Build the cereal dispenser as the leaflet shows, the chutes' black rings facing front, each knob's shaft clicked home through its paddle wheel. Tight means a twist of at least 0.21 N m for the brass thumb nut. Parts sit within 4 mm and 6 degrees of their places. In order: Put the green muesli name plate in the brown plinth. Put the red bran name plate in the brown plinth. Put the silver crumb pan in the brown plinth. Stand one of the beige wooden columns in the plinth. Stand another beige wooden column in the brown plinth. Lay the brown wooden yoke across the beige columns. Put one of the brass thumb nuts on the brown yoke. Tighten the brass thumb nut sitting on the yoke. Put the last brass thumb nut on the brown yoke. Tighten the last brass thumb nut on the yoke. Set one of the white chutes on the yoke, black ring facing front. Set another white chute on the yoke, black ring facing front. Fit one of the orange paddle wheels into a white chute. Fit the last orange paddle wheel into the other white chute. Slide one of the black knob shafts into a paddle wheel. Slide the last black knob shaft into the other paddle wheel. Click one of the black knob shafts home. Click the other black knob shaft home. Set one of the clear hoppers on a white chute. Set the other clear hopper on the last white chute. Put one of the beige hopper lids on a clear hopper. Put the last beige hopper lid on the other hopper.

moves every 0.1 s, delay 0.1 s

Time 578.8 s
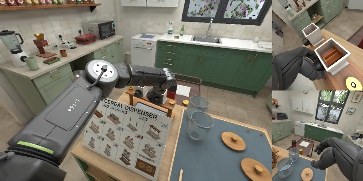C536 R629551308463584539549482585026t512520604i520558605m505559606r492534555l482532550e625561209 L529616381533594502579474445032t512484604i520439606m505441606r491464547l481465543e472548326 E525536

Lt501507499i500492499m500491499r500500501l500500501
Lt501508500i500491500m500490500r500502505l501502505
Li500494500r500501504l500501503
Lt500502500m501497500r501502504l501501505
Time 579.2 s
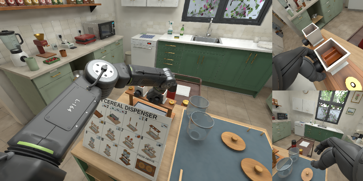C536 R629551308463584540549482585026t512520604i520558605m505559606r492534555l482532550e625561209 L529616381533594502579474445048t513491604i520430606m505431605r491466550l482466545e472548326 E525536

L498499499r501502503
Lr500501503l501501503
hold
hold
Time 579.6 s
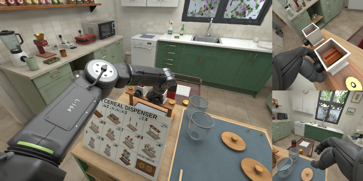C536 R629551308463584540549482585026t512520604i520558605m505559606r492534555l482532550e625561209 L529616381533594502579474445050t513492604i520430606m506430605r492467554l482467550e472548326 E525536

Lr500499501
hold
L496493499
L493483499r500500501
L490474499e493480498
L488469499e491476497
